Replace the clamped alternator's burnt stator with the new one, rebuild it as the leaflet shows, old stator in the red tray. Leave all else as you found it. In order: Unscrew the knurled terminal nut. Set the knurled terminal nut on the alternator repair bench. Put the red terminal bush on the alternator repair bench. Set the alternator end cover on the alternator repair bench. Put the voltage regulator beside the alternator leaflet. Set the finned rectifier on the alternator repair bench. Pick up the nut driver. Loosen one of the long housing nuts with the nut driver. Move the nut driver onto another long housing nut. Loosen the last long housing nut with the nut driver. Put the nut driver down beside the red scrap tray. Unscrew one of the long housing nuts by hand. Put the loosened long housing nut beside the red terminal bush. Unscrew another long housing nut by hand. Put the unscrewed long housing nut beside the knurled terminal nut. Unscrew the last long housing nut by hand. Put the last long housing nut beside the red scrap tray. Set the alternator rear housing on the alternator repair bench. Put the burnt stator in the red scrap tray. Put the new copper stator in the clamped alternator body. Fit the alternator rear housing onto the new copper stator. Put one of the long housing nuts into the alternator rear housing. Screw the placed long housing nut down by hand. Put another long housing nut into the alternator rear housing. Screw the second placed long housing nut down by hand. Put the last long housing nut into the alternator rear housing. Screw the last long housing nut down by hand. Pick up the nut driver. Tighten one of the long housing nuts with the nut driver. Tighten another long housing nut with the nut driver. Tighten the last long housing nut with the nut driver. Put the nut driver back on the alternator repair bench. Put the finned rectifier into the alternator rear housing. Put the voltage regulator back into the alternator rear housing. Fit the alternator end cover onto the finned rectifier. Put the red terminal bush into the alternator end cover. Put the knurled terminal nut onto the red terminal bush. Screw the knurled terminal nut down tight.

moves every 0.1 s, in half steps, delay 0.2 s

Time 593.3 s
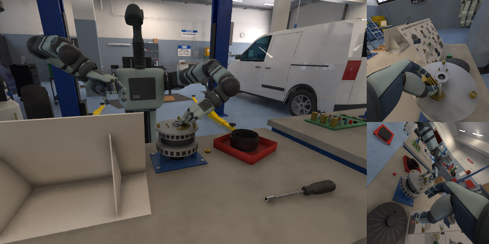C519 R437535414522598498597478489053t513507604i520572605m506572606r492534555e347488461 L499554409445576536555500583015t513479604i512440605m505462553r492464547e533509485

Lt499502500i500499500
Lt499504500i500497500
Lt499506500i500497500
Lt499507500
Lt499507501i500499500
Lt499508501
Lt499508501
Lt499509501
Lt499510501
hold
R498500502500502500500 L503498504t499511501
R496510499500508502500 L512486500
R490524492501516504500 L525470495498500498500t499511501
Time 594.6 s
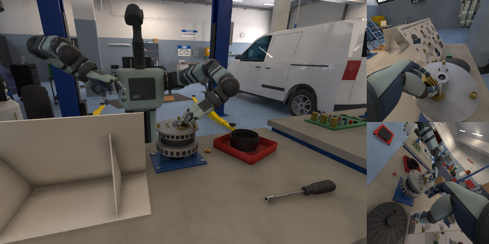C519 R437535414522598498597478489053t513507604i520572605m506572606r492534555e347488461 L499554409446576536555500583018t513480604i512437605m505462553r492464547e533509485

R485536487501526506500 L539458502495494495500t499510500i499500500
R478546482501534506500 L546456515494488489500t500502500i500501500m500501502r500501502
R476550481501538506500 L550464537491482484500t501496499m500500505r500502505
R475552479501538506500 L552474553487478478500t501494500m500500506r500502506
